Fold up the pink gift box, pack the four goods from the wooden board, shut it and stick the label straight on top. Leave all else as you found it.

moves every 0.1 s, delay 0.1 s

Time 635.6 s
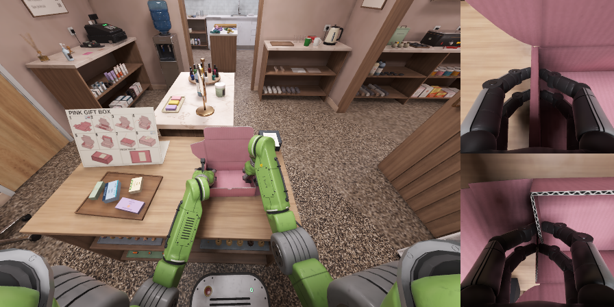C547 R522655357500598518400500498000t518498644i518512645m482506643r482493644e538622276 L466657366497565576600506499005t518508645i518488646m482489644r482512643e447639248

hold
L499529497505498497500
L499531497505498496500
L499532496504497496500
L499533496
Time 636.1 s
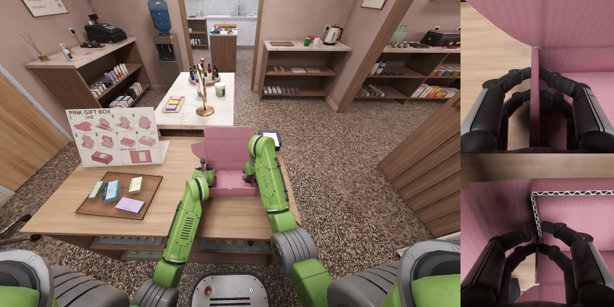C547 R522655357500598518400500498000t518498644i518512645m482506643r482493644e538622276 L466657367498564577600505498005t518508645i518488646m482489644r482512643e447639249

hold
hold
L498525497498497497500t500497499i500507498m500503499
L497517499492497496500t500499500i500501500m500501500
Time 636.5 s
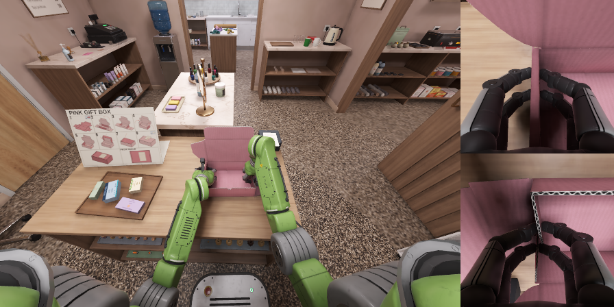C547 R522655357500598518400500498000t518498644i518512645m482506643r482492644e538622277 L466657367498564577600504498005t518508645i518488646m482489644r482512643e447639249

L497506501491498497500t500501500i500499500m500499500r500501500
L497494505493500499500t500501500i500498500m500499500r500502500
L498492503496500499500t500501499i500497500m500498500r500503500
L499494500499500500500t500501499i500497500m500498499r500504500
